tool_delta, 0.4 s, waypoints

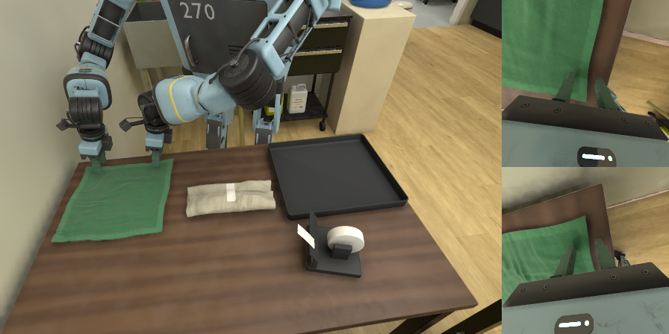R -493 600 624, -22 98 -1, -10 -1 99, 38. L -315 596 649, -23 97 -3, -10 0 99, 38. Base. Camera 623, -1 70 71, 100 2 0

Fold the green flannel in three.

R497496512500499500492 L498496511500500500491 B500500500
